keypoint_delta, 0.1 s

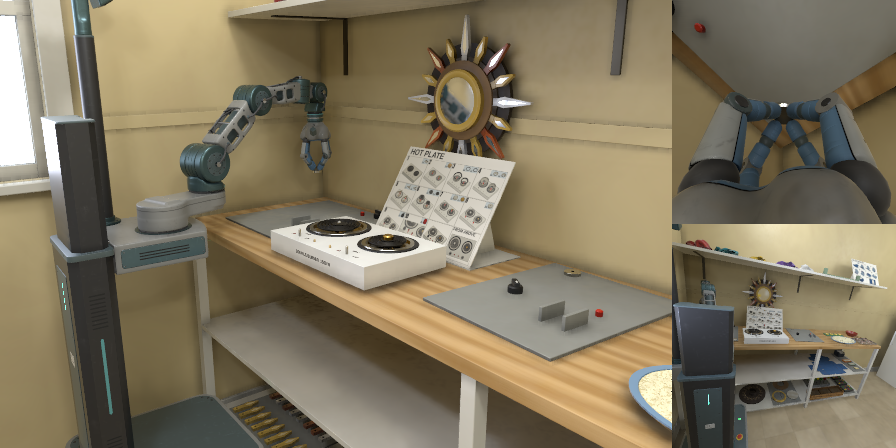R -76 340 2161, 1 100 1, -67 0 74, 17, tips 0 -19 154, 18 0 154, 0 17 154, -17 0 154. Base. Camera 505, 0 25 97, 100 2 0

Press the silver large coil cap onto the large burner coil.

R511491437486500507510500488t500511494i480500488m500480488r519500489 B500500500
